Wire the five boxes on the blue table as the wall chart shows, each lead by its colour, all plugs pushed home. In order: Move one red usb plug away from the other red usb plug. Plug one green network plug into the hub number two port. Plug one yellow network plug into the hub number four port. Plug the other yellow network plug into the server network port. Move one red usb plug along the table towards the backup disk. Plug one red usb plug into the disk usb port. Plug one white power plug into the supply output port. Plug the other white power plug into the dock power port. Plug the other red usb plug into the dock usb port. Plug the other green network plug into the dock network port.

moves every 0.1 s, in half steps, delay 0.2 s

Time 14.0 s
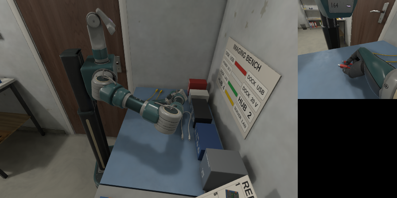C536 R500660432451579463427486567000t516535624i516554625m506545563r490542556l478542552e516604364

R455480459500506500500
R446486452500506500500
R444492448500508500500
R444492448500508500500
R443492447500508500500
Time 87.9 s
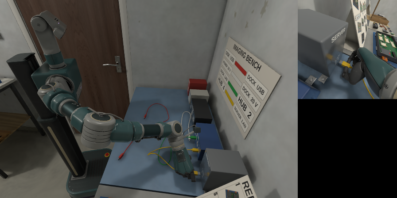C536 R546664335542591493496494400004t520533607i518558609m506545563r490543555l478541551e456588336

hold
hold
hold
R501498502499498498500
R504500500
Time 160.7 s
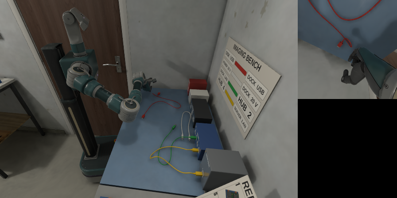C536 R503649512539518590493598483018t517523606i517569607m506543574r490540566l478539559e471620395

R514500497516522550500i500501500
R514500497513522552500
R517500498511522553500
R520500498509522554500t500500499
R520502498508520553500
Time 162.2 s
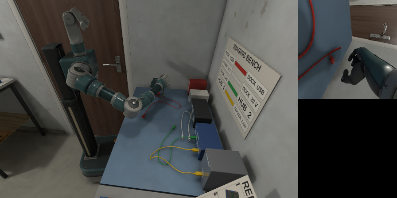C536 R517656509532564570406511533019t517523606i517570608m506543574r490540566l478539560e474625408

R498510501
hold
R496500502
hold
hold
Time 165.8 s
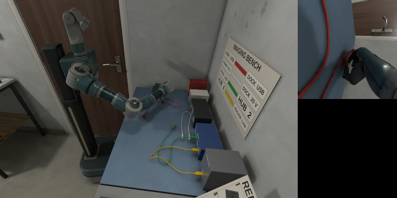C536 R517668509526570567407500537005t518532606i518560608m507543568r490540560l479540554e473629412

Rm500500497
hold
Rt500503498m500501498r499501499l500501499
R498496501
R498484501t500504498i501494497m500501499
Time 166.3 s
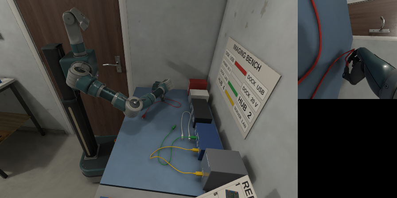C536 R517665509526570567407500537005t518532606i518561608m507543564r491541558l479541552e474628412

R501466502500504500500m500501500r500501499
R508442502503518501500
R520428503503536501500r500501499
R536436503504546503500
R549454505505550502500
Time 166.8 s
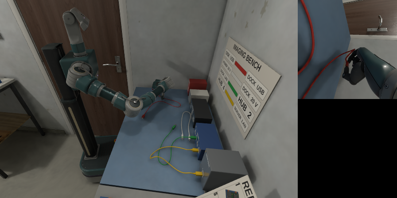C536 R518659509529570566409499541006t518532606i518560608m507545563r490542556l478542551e474625410

R554472507505552502500t499505498i501492497
R556480506504554500500t500507497i502491496r500501500
R553482505504554500500t500508496i502490495
R553486505504552500500t500509495i502489494
R552486508504552498500t500511495i502488493
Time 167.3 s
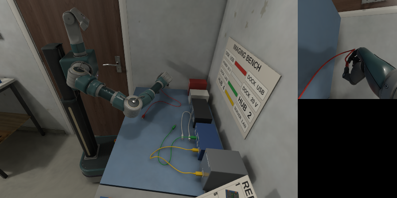C536 R531648509553568550434496575006t517532606i518560608m507545563r490543556l478542551e475621405

R555486509504554498500t501511494
R555486509504554498500
R557488508505552497500
R563498507505552497500
R565516506505552497500
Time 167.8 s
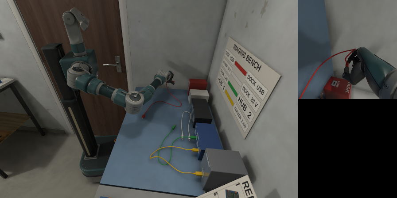C536 R546644510570567523474493596006t518532606i518560608m507545563r490543556l478542551e477614406

R557542505503544496500e499540557
R542556502501532497500e492550552
R523548501499518498500e488546536
R509530500e489534522
Rt501511495i502488494e496514509
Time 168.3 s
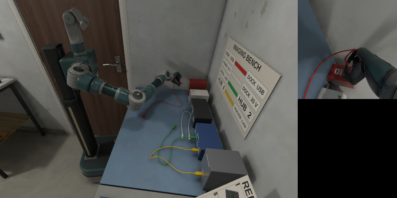C536 R561650510576565498512490599006t518532606i518560608m507545563r490543556l478542551e478621418

Rt500507497i501492496r500500499
R498500501499500498500t500506497i501493497
hold
hold
R501506502
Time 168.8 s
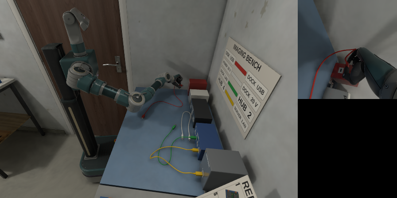C536 R562653509576565495515490598006t518532607i518560608m507545563r490543556l478542551e476626421

R507514501
R516528500498496501500
R524536498496494502500
R529536498
R527528499499496503500
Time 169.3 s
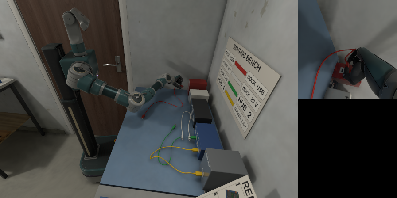C536 R564656509576565496514490599006t518532606i518560608m507545563r490543556l478542551e476626422

R521516500
R512506498
R503500501
R498498501
hold
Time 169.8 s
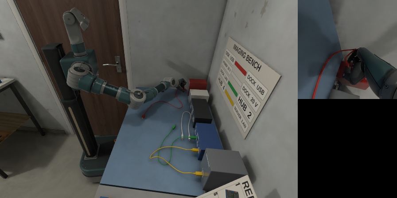C536 R571663509575566497511492599006t518532606i518560608m507545563r490543556l478542551e478624426

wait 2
R503498501503502501500
R509498500504502500500
R510498501504502500500
R507498501
R506498499
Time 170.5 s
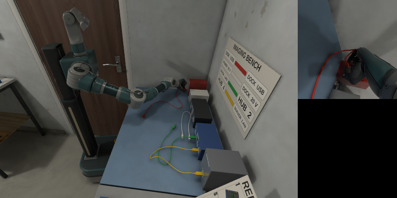C536 R572663509574567497512490599006t518532606i518560608m507545563r490543556l478542551e478624427

R508498498i501492496
Rt501508497i502491496
Rt500509496i502490495
Rt500511495i502489494
Rt500512495i502488494
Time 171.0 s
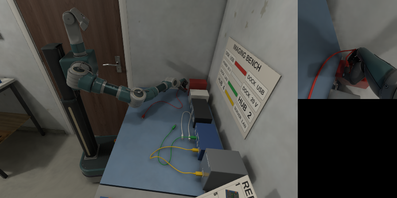C536 R573662509574567498512489599006t518532606i518560608m507545563r490543556l478542551e478623428

Rt500513494i502487493
R502502499t501518491i504483490
Rt501519490i504482489
R504504498
R505504497
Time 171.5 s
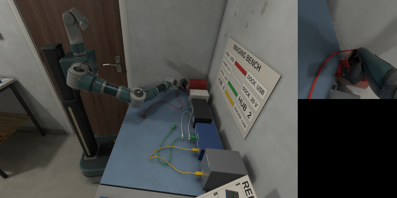C536 R573663509574567498512489599006t518532606i518560608m507545563r490543556l478542551e478623428

R510502497
R511502496
R511500496
R511500496
R513498495
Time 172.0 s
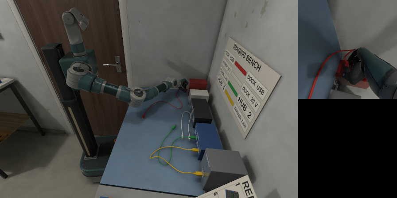C536 R574663509574567498512489599006t519532606i518560608m507545563r490543556l478542551e478623429

R513500495
R513500495
R513500495
R513500495
Re506488506
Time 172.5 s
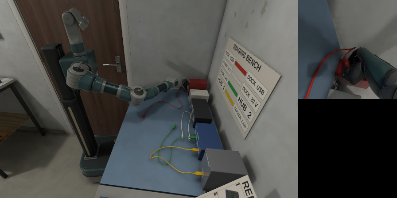C536 R576663509575567498512489599006t519532606i518560608m507545563r490543556l479542551e479622431

hold
hold
hold
R505500497
R501500497
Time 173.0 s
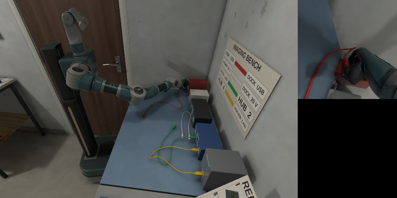C536 R576663509575566498512489599006t519532606i518560608m507545563r490543556l479542550e479621431

hold
R504502495
R509500495
R511500496
R513500495
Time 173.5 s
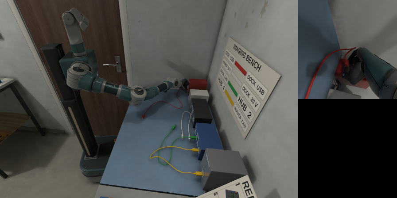C536 R576663509575566498512489599006t519532606i518560608m507545563r490543556l479542551e479622430

R516502496
R518502495
R519502494
R524502494
R524502494
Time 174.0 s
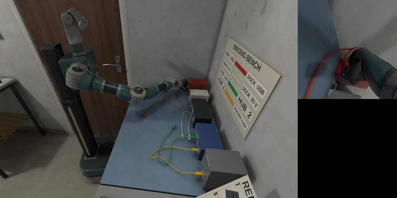C536 R576663509575566498512489599006t519532606i518560608m507545563r490543555l479542550e479621431

hold
hold
R510500497t500515492i503486492
R498498501t500505498i501495498l500500501
R494498501t500499500i500501500l501500500
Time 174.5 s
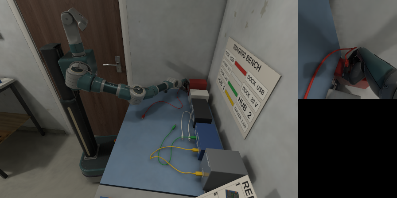C536 R577663509576565498511489599006t520532607i518559608m507545563r490543555l479541550e479621432

R490500503t500498500l501500500
R480502504t500498500i499502500l499500500
R469504506t500497500i499503500l499500500
R462506505t500496500i499504500
R466504505t500498500i500504500m500499502r500499502l501500501
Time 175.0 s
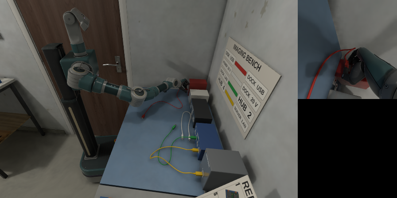C536 R575663509575566498512489599009t519529607i518561608m507545563r490543555l479541550e479622430

R477504504t499500500i500503500m500499506r500499504l501499503
R490500503m500498507r500498507l501498507e502496499
Rm500499507l500499505
Rt499501500m500500506r500499502l500499503
Rr500500502l500500502
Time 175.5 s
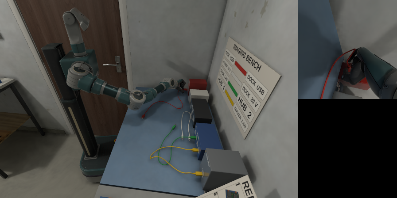C536 R569664510575567498512489599012t519527607i518566608m507543569r490541561l479540555e477626426

Rt499505500i500495500r500500504l500499504
R497496499
Ri501495500l500500502
R497496499t500502500i501495500
Ri501495500
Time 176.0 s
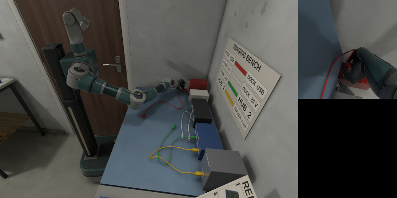C536 R569664510574567498513489599006t517532607i518562608m507544574r490541566l479539559e477625426

Rt500498499i500499499
Rt501506496i501492496m500500499r500500499l500500499
Rt501514493i502487492m500500497r500500497l501500497
R498498501t502519491i503483490
R503498501t502518490m500500497r500500497l501501497
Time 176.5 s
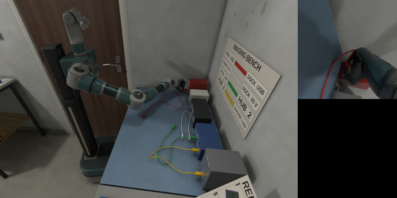C536 R569664509574567498512489599005t517531607i518559608m507544573r490541566l478539559e477625426

R507498501m500500497r500500497l501500497
R509498500i503482489m500500497l500500498
R511498499t501518490m500500497r500500497l500500498
R512496498
R512496498m500500497r499500497l500501498
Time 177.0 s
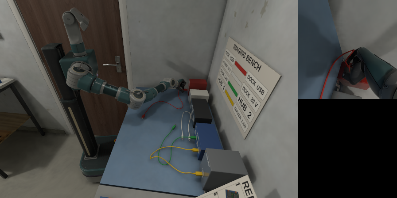C536 R570664510574567498512489599005t518532607i519559609m507544568r491541561l479539555e478624426

R514496497
R514498497m500500497r500501498l500501498
R516498496
R516498496
R516496496m500501499r499501499l500501499
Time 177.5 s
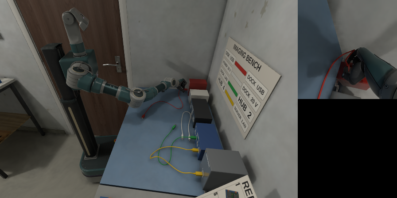C536 R571663510574567498512489599005t520532607i519559609m507544564r490541557l479541552e478623428

R516496496
R514496497
R514496497
R513496495
R513496495
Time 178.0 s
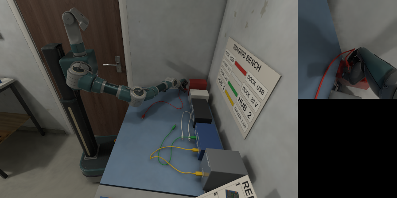C536 R574663509574567498512489599005t520532607i518559609m507545563r490542556l478542551e479622429

R512496498
R510496497
R508498498
hold
hold
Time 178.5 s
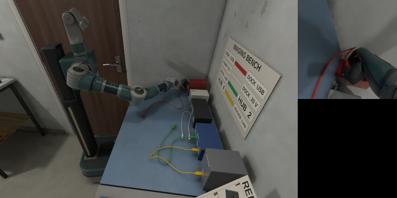C536 R576663509574567498512490599005t520532607i518559609m507545563r490542556l478542551e479621431

hold
R505498497
R507498496
R509498495
R513498495
R516498496
R518498495
R519498494
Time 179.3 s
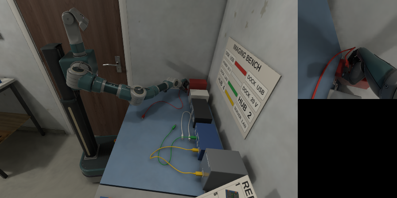C536 R576663509574567498512490599005t520532607i519559609m507545563r490542556l478542551e479621431

R524498494
R501504502500500500500
hold
hold
hold
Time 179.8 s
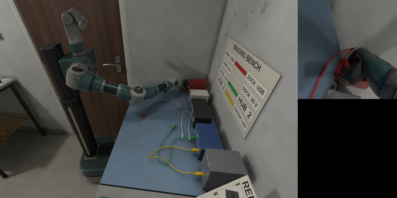C536 R576663509576565498511490599006t520531607i518558609m507545563r490542556l478542550e479621432

hold
hold
R498500501500500500500
hold
hold
hold
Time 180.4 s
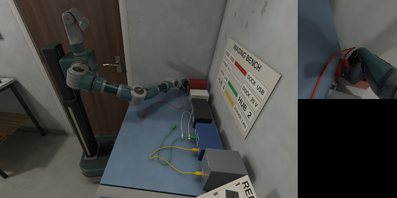C536 R576663509576565498511490599006t520531608i518558609m507545563r490542556l478542550e479621431

R496498502500500500500
hold
hold
hold
hold
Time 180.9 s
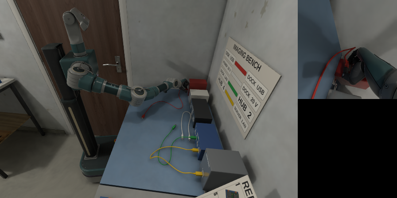C536 R576663509576565498511490599006t520531608i518558609m507545563r490542556l478542550e479622430

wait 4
Rt500510495i502491495
R498500501500500504500t500500499i500499500
Rt500499500i500501500
Rt500498500i499502500
R501502502t500497500i500502500
Rt500497500i500503500
Rt499495499i500506499m500499504r501500502l500499504
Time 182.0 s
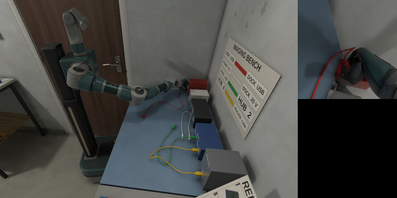C536 R576663509575566498511490599008t520530608i518560609m507545563r490542556l478542550e479621431

Rt498498499i499505499m500498507r501498506l499498504
Rt498501499m500498508l500498508
Rm500500506r500499503l500499507
R497500499m499501504r499500503l501500506
R496500500t500501500m499501503l500500507
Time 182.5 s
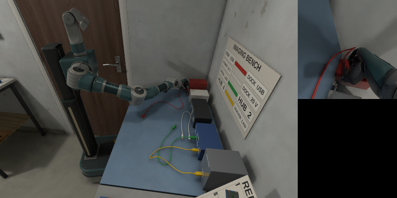C536 R576663509576565498511489599014t518526607i517566608m507543569r491540561l478539554e479621431

R489502501m500500502r500500502l500501507
R480502504r500500502l499501506
R472504504
R471502505l501499499
R477502504l501499497
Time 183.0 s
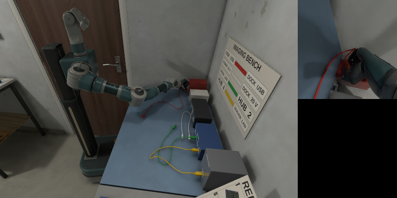C536 R575664509575566498511490599012t518528607i517566608m506543574r490540565l479539564e479622429

Rl501499496
Rl500500498
R496498502l500500498
hold
hold
